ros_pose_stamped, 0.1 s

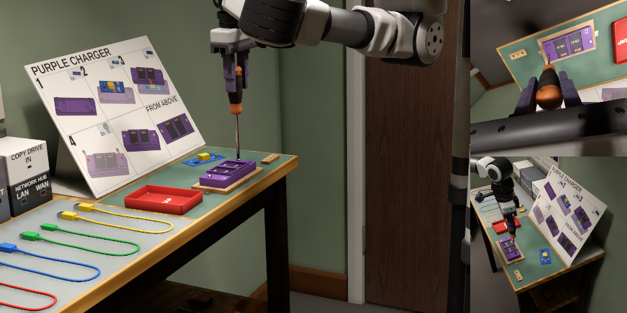R 586 -67 193, 1 -1 -100, 42 91 -1, 34. Camera 293 1515 518, 18 -94 -29, -98 -18 -5
pose: {position: {x: 0.5864, y: -0.0671, z: 0.1933}, orientation: {x: 0.213, y: 0.977, z: -0.004, w: 0.006}}
gripper: {position: 0.0335}

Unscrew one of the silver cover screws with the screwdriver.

pose: {position: {x: 0.5866, y: -0.0696, z: 0.1913}, orientation: {x: -0.043, y: 0.999, z: -0.004, w: 0.002}}
gripper: {position: 0.0239}
